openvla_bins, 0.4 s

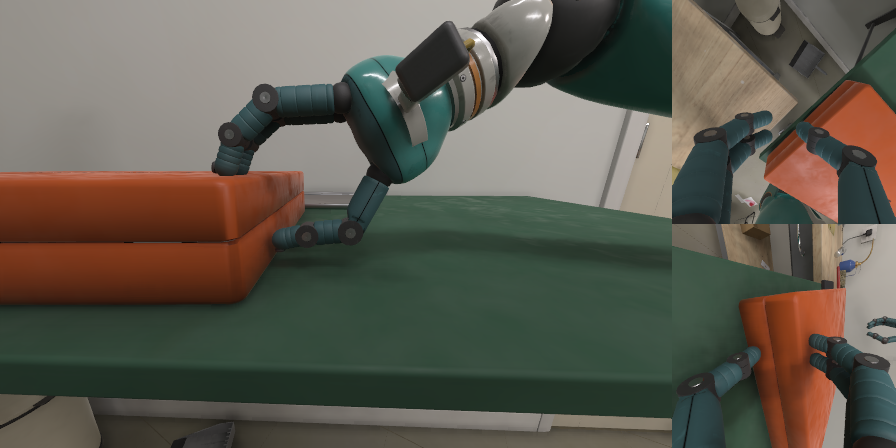R -55 -19 178, -86 51 8, -52 -84 -15, 51, tips 0 -34 145, 12 34 147, -12 35 147. L -549 -157 260, 0 97 24, 79 -15 60, 25, tips 0 22 145, 12 -20 147, -12 -20 147. Base. Head 12 14. Camera 981, 0 -97 -25

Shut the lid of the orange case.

129 126 127 128 128 128 173 128 110 128 128 149 128 128 147 128 127 127 128 128 128 128 123 128 145 128 128 111 128 128 112 128 128 128 128 128 128
